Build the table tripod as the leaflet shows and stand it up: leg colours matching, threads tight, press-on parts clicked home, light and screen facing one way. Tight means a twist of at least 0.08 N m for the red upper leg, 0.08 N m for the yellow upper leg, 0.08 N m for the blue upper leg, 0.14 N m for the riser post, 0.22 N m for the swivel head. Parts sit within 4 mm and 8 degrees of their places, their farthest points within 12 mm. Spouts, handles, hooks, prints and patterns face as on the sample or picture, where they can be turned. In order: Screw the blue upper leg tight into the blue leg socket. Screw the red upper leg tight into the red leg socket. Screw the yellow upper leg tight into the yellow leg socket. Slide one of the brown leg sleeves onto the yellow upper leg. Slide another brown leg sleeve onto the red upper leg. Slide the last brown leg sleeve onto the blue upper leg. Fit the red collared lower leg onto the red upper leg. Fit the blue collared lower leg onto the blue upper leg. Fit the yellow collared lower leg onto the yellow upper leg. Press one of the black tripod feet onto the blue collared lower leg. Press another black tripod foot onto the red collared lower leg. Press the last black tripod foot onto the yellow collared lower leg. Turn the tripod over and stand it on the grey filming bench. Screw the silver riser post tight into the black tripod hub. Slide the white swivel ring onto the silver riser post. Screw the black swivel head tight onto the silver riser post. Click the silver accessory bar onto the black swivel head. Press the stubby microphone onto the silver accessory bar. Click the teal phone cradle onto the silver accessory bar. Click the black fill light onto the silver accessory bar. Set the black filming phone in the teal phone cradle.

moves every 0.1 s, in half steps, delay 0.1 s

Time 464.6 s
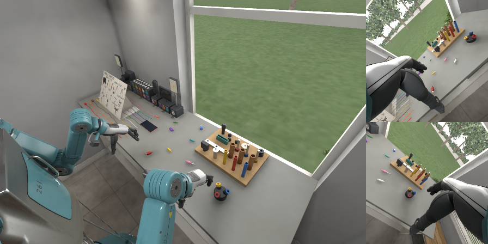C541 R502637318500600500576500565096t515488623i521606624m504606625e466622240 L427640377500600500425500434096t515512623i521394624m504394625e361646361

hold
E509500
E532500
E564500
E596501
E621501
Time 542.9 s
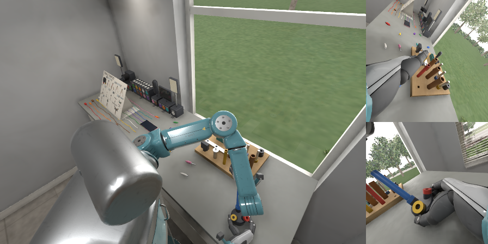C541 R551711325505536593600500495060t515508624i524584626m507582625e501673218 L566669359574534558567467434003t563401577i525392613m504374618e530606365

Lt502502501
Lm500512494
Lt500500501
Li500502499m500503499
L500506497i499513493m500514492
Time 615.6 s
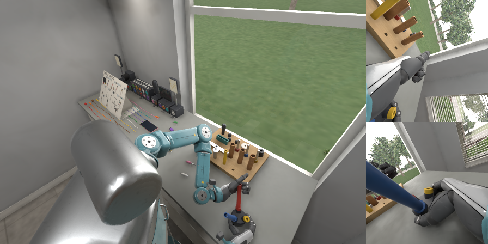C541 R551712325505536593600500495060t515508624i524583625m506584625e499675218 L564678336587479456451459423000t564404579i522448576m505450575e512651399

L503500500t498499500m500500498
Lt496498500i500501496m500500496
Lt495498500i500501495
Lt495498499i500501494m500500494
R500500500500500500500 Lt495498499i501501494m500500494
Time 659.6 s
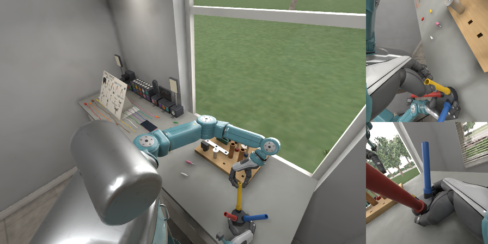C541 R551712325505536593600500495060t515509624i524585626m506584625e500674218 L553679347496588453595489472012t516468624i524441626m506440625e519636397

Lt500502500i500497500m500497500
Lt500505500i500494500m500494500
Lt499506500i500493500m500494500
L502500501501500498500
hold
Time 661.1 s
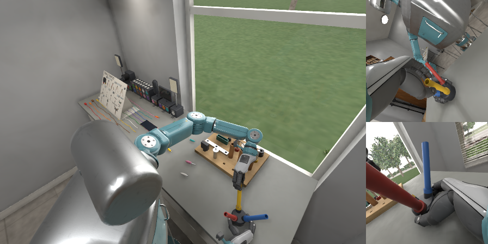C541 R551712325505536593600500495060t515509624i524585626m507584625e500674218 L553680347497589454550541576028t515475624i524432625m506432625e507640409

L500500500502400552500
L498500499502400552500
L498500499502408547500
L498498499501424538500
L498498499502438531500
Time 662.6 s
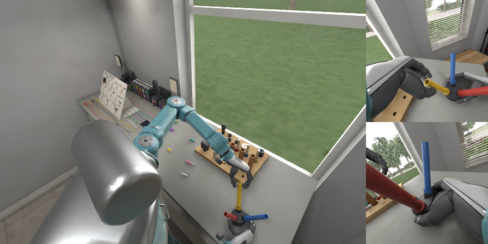C541 R551712325505536593600500495060t515509624i524585626m507584625e501674218 L553680347496588453400495498028t515475624i524432625m506432625e483627426

L503500500504404551500
L502500501504400554500
L500500500504400554500t500495500i500504500m500504500
L500500500504400554500i500505500e579494442
L498502499504408551500t500495500i500505500m500504500
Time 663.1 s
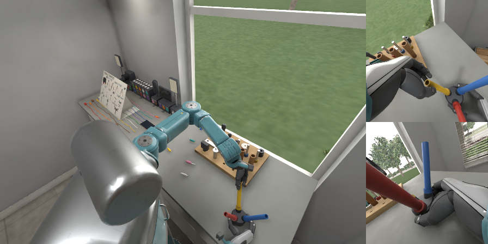C541 R551712325505536593600500495060t515509624i524585626m507584625e501674218 L553679347497588453450458425024t515472624i524434625m506434625e502628415

L498500499503426542500t500495500i500505500m500505500
L498500499502450528500t500498500i500501500m500501500
L500500500500476513500t501485496i499507498m500507498
L500502500500494503500t503474489i498513495m500512494
Lt503473488i498513495m499513494
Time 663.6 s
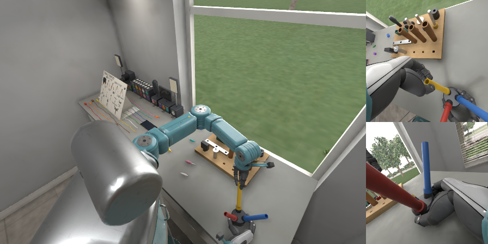C541 R551712325505536593600500495060t515509624i524585626m507584625e501674218 L553679347497588452503453412010t515465624i524440625m506439625e513628406

L500500500t502482493i498510497m499509496
L500500500500508497500t502485495i498508498m499508497
L500500500499526486500t502487495m500507497
L500500500497550473500t501489496i499507498m501506498
L500500500496576459500t500491497i499505498m501504499e452498543
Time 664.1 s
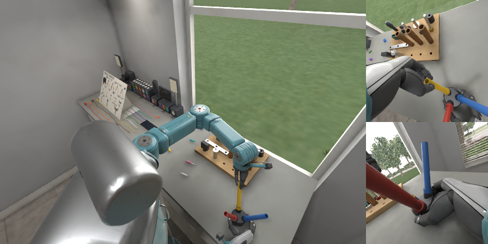C541 R551712325505536593600500495060t515509624i524585626m507584625e501674218 L553679347497588453488453413009t516464624i523440625m505440624e512628407

L500500500496592449500t499493498i499504498m500502499
L497500500496598446500
L497500500496600446500t499493498i500504499
L500500500496600446500t499491497i500505499m500503499
L499500502496594449500t500488496i499506498m500504498
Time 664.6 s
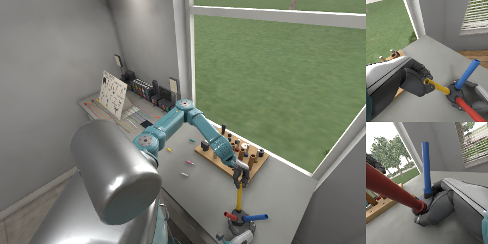C541 R551712325505536593600500494060t515509624i524585626m507584625e500674218 L553679347496588453411476462010t516465624i524440625m506440624e494629420

L499500502495580456500
L502502501494568464500m500505498
L502500501496562468500i499506498
L502500501496554470500t499487496i499507498
L502500501497546473500m500506498
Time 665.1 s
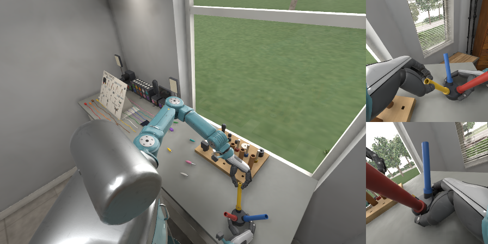C541 R551712325505536593600500494060t515509624i524585626m507584625e500674218 L552680347496588453405511529009t516465624i524441625m506440624e480628427

L502502501500544476500t499490497i499506499m500505499
L502502501500544476500t499493498i499504499m500503499
L500500500498550475500t499494498
L500500500498556472500t499495498i499503499m501502499e518528492
L501500498496558468500
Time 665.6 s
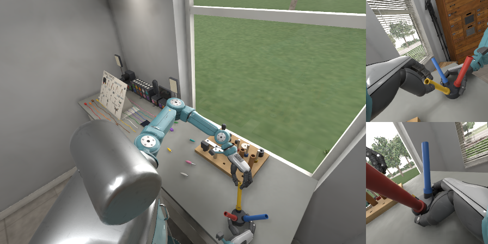C541 R551712325505536593600500494060t515509624i524585626m507584625e500674218 L552680347496588453427529561010t516465624i524441625m506440625e481629426

L500500500496564465500t499495499e533544481
L500500500498580456500t499494499
L500502500496594449500t499492498
L501502498496598446500t499494498
L501502498497600445500t499495498i499502499m500501499e582522439
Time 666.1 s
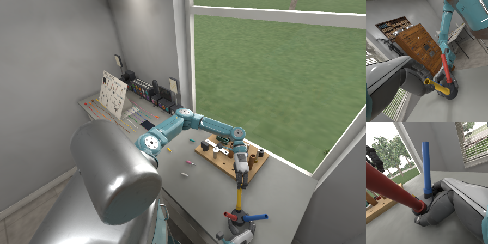C541 R551712325505536593600500494060t515509624i524585626m507584625e500674218 L552680347496588452506548588010t515466624i524441625m507440625e492641419

L501500498499602446500t499497499m500501500
L501500498499602446500t499496499e579492433
L501500498499600446500t499492498i500504499m500503499
L501500498500600445500t500490497i500505499m499505498
L501502498500600445500e542466460
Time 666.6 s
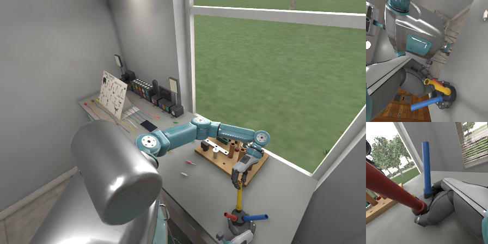C541 R551712325505536593600500495060t515509624i524585626m507584625e500674218 L553680347496588452590524537011t515466624i524441625m507439625e512643403

L501500498500594448500t500494498i499503499m500503499e531456476
L501500498500576457500t500499500i499500500m501500500e518460489
L503500500501554472500t500501500i500499500m501499500
L502500501502526486500t499502500i500498500m500498500
Lt499502500i500498500m500497500
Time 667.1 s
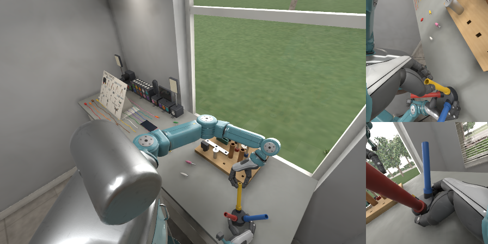C541 R551712325505536593600500495060t515509624i524585626m507584625e500674218 L553680347496588453595489471013t516467624i524440625m507439625e519635396

Lt499503500i500497500m500497500
L500500500500500500500t500506500i500493500m500494500
hold
Lt500504500
L500500500500494503500
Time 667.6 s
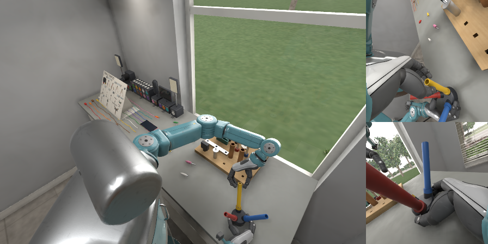C541 R551712325505536593600500495060t515509624i524585626m507584625e500674218 L553680347497588453595488470024t515473624i524434625m507433625e519635396

L500500500500476513500
L500500500502452525500
L499502502503426539500e484510518
L499502502504410548500
L499500502504404551500
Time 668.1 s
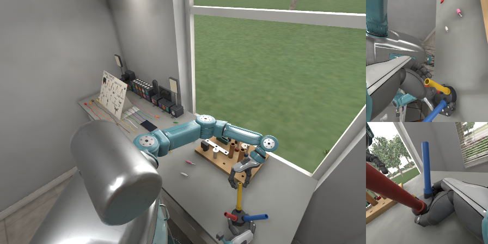C541 R551712325505536593600500495060t515509624i524585626m507584625e500674218 L553680347497588453600505503027t515474624i524432625m507432625e518637398

L499498502504402551500e451510553
L499498502502402552500
L499500502502402552500
L500500500502402552500
L498500499504400551500e418476561
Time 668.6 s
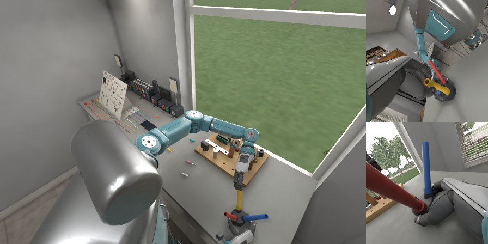C541 R551712325505536593600500495060t515509624i524585626m507584625e501674218 L553680347496589454537544582027t515474624i524432625m507432625e504640412

L498500499504400551500
L497498500501406548500
L498500499502422541500
L498500499503434534500
L498500499502440531500
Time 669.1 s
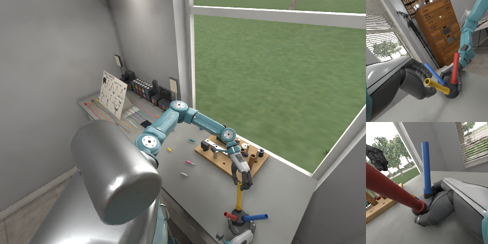C541 R551712325505536593600500495060t515509624i524585626m507584625e500674218 L553680347496589454447537576027t515474624i524432625m507432625e485633424

L498498499501446527500
L500498497500452524500
L500498497500456524500
L500498500502456525500
L500500500501452527500
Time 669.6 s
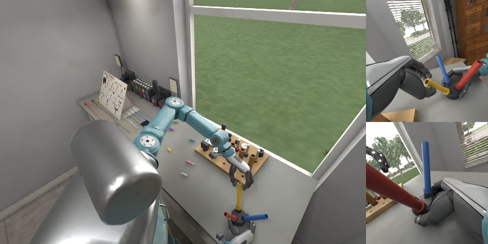C541 R551712325505536593600500495060t515509624i524585626m507584625e500674218 L552680347496588453412519543027t515474624i524432625m507432625e480628427

L501500498502446528500
L503500500502442531500e521494494
L504498501502436531500
L503498500503422539500
L501500498502408549500
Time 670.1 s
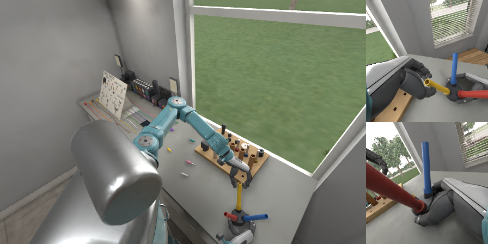C541 R551712325505536593600500495060t515509624i524585626m507584625e501674218 L552680347497588453401491491027t515474624i524432625m507432625e484627426

L503500500502402552500
L503500500504400554500t500497500i500503500m500503500e590494448
L500500500504400554500t500495500i500505500m500504500
L498500499505406552500m500504500
L498502499503424542500t500496500i500505500m500504500
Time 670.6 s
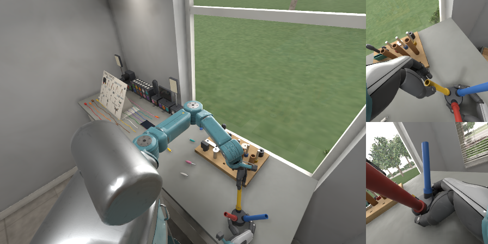C541 R551712325505536593600500495060t515509624i524585626m507584625e501674218 L553680347498588453459456420021t515471624i524436625m507435625e505627414

L500502497502446531500t500497500m500504500
L498502499501472517500t500496499i500502499m500502499
Lt501482494i498509497m499508497
L500500500t503474490i498513496m499511495
Lt503474489i498514495m499512495
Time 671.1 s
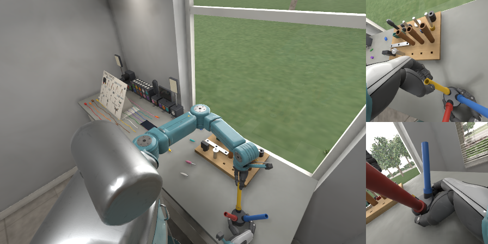C541 R551712325505536593600500495060t515509624i524585626m507584625e501674218 L553680347497588453496453412010t515465623i523441625m506439624e513627406

L502500501500504497500i498513495
L500500500498522487500t503478491
L500500500497546476500t502481493i498510497m500509497e475494523
L500500500497570463500t501485494i498508497m500507497
L500500500496588452500t500487496i498506498m500505498
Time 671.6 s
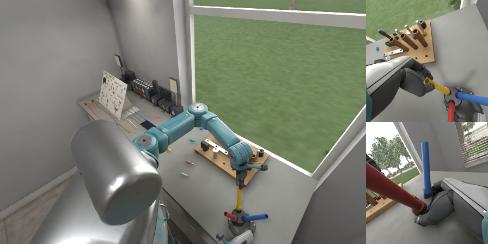C541 R551712325505536593600500495060t515509624i524585626m507584625e500674218 L553680347497588453470454417008t516464623i524442625m506440624e510627409

L497500500496598446500t499491497i498505498m500504498
L497500500496600446500t499493498i499504499m501503499
L499500502496598446500t499494498i499503499m501502499
L499500502496594449500
L499500502497580458500t499495499
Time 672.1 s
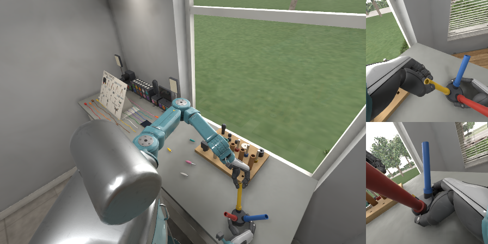C541 R551712325505536593600500494060t515509624i524585626m507584625e500674218 L553680347497588453406481472010t516465624i524441625m506440624e489628423

L500500500496566465500t499494498
L500502500495560469500t499491497i499505498m500503499
L499502502496554470500
L502500501499548473500m500504499
L502500501500544476500t499489496i499506498m500505498
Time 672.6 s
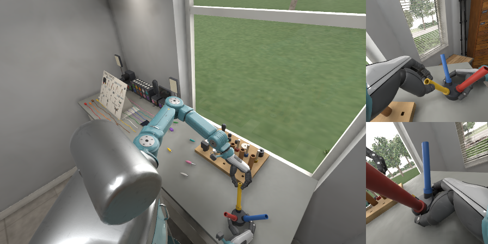C541 R551712325505536593600500495060t515509624i524585626m507584625e500674218 L552680347496588453407514533010t516465624i523441625m506440624e480627427

L500500500498544477500t499488496
L500500500498546475500
L500500500498552472500
L500500500498558469500
L500500500497562466500
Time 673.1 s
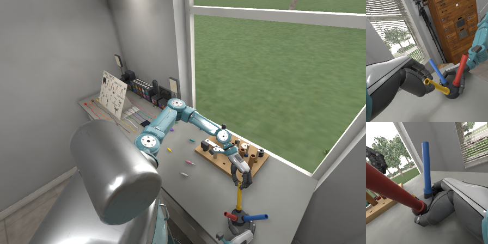C541 R551712325505536593600500494060t515509624i524585626m507584625e500674218 L552680347496588453439535571010t516465623i523441625m506440624e482630426

L500500500496576459500e551524475
L500500500496590452500
L501500498498598448500
L501500498498600448500e581520443
L500500500498600448500
